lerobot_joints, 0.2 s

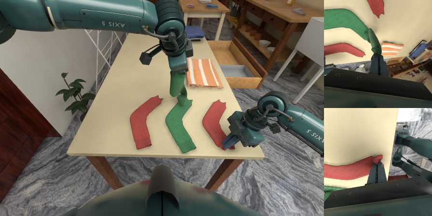R joints 29 56 -37 113 -102 88 -58, 382 -236 168, -5 32 -95, -99 -15 0, 3. L joints 113 10 -107 87 -96 57 -3, 553 -63 379, 52 -25 -82, 86 14 50, 3. Torso joints 377. Base. Head 0 46. Camera 110 0 638, 70 0 -72, 0 -100 0
{"right_j1.pos": 28.7, "right_j2.pos": 56.2, "right_j3.pos": -36.8, "right_j4.pos": 113.0, "right_j5.pos": -102.1, "right_j6.pos": 88.2, "right_j7.pos": -58.0, "right_grip.pos": 3, "left_j1.pos": 112.8, "left_j2.pos": 10.0, "left_j3.pos": -106.9, "left_j4.pos": 87.4, "left_j5.pos": -96.0, "left_j6.pos": 57.3, "left_j7.pos": -2.7, "left_grip.pos": 2, "t1.pos": 377.4, "forward.pos": 0.0, "left.pos": 0.0, "turn_left.pos": 0.0, "pan.pos": 0.1, "tilt.pos": 45.8}

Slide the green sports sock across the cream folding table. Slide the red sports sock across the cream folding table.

{"right_j1.pos": 28.6, "right_j2.pos": 56.1, "right_j3.pos": -37.0, "right_j4.pos": 112.8, "right_j5.pos": -102.2, "right_j6.pos": 88.1, "right_j7.pos": -58.1, "right_grip.pos": 1, "left_j1.pos": 113.4, "left_j2.pos": 9.9, "left_j3.pos": -105.3, "left_j4.pos": 82.5, "left_j5.pos": -93.6, "left_j6.pos": 58.4, "left_j7.pos": -8.3, "left_grip.pos": 0, "t1.pos": 377.2, "forward.pos": 0.1, "left.pos": 0.0, "turn_left.pos": 0.0, "pan.pos": 0.2, "tilt.pos": 45.8}
